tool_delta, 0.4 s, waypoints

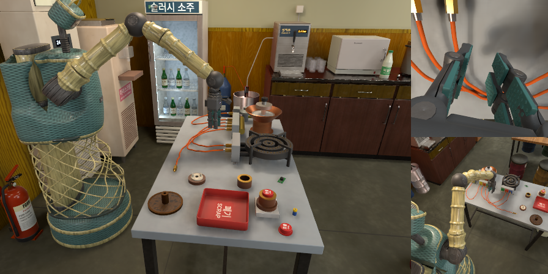R 47 555 1343, 0 100 0, -37 0 -93, 31. Camera 1448, 0 43 90, 100 0 0

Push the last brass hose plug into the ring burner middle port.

R481615499500500550500
